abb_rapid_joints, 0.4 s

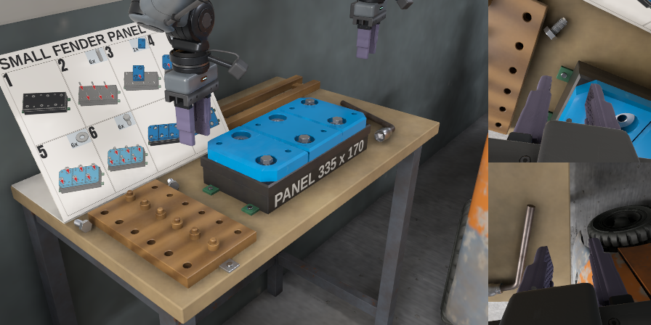R joints -13 30 -8 94 -62 -59 64, 289 -321 112, 0 0 -100, 17 -99 0, 40. L joints -6 31 -25 91 -55 -60 94, 295 255 94, 0 1 -100, 21 -98 0, 38. Torso joints 728. Base. Camera -362 831 511, 60 -64 -48, -74 -68 -1
T_ROB_R: MoveAbsJ [-13.2,30.3,-8.1,93.6,-61.7,-58.9,64.4], vmax, fine, tool0;
T_ROB_R: g_MoveTo 39.8;
T_ROB_L: MoveAbsJ [-6.2,31.0,-24.7,91.4,-54.7,-59.6,93.9], vmax, fine, tool0;
T_ROB_L: g_MoveTo 37.8;
Set_torso [727.6];
Set_base [0.0,0.0,0.0];

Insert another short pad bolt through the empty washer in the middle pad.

T_ROB_R: MoveAbsJ [-13.2,30.4,-8.0,93.6,-61.8,-58.9,64.5], vmax, fine, tool0;
T_ROB_L: MoveAbsJ [7.4,33.9,-35.5,79.6,-55.5,-50.4,65.0], vmax, fine, tool0;
Set_base [0.0,0.1,0.0];
